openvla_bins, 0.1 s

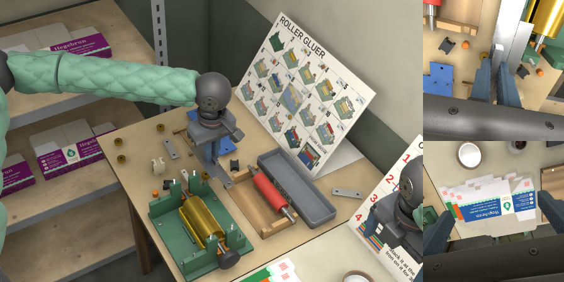R 325 207 910, -1 69 72, 49 64 -60, 110. L 0 34 1279, -1 69 73, -87 35 -34, 10. Base. Camera 1103, 1 -69 -73

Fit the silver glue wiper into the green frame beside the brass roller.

128 128 128 128 128 128 255 133 138 114 128 128 128 1 128 128 128
